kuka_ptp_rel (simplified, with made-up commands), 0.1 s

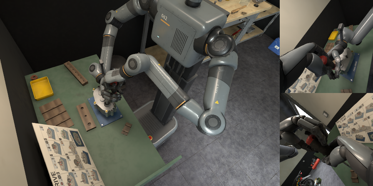R joints 17 49 -58 94 -14 43 140, 418 -5 1089, -49 87 1, 87 49 -1, 4, tips 17 37 123, 24 57 125, 6 57 125, -14 57 121. L joints 47 47 -63 135 37 -74 47, 432 -30 1138, 0 1 -100, -72 70 1, 24, tips 17 -27 123, 25 -68 124, 6 -68 124, -13 -40 63. Torso joints 843. Base. Camera 698 392 1807, -42 -39 -82, -77 62 10

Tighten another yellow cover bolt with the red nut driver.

R: PTP_REL {A1 0.01, A2 -0.01, A3 -0.02, A4 0.06, A5 -0.04, A6 -0.09, A7 0.02}
R: GRIP(3.5)
L: PTP_REL {A1 2.27, A2 1.45, A3 0.81, A4 -2.00, A5 10.92, A6 3.74, A7 -14.39}
L: GRIP(9.1)
